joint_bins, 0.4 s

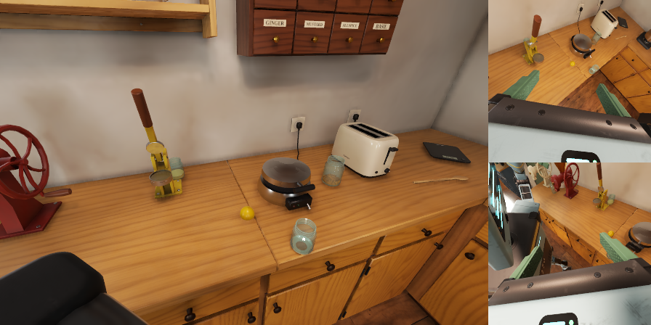R joints 115 33 -39 95 -49 90 -9, 313 -87 1482, -11 82 -56, 99 14 1, 110. L joints 80 111 3 117 -54 97 28, 194 423 1446, 76 -12 -63, -9 -99 9, 110. Torso joints 505. Camera 111 41 1454, 77 39 -51, 46 -89 0

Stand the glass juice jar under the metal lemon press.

127 128 128 128 128 128 128 255 130 121 115 127 129 121 119 255 129
